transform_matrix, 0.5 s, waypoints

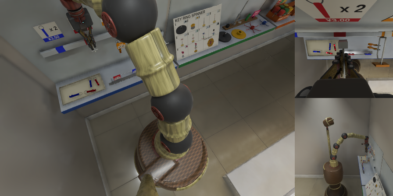R 685 34 303, 5 -2 -100, -17 -99 1, 3. Base. Camera 30 154 825, 35 -28 -89, -61 -79 0
matrix: 0.985 -0.166 0.050 0.685 -0.165 -0.986 -0.022 0.034 0.053 0.013 -0.999 0.303; gripper: 0.003
base: 0.000 0.000 0.000

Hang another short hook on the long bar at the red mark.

matrix: 0.976 -0.201 0.077 0.712 -0.201 -0.979 -0.019 0.044 0.079 0.003 -0.997 0.308; gripper: 0.000
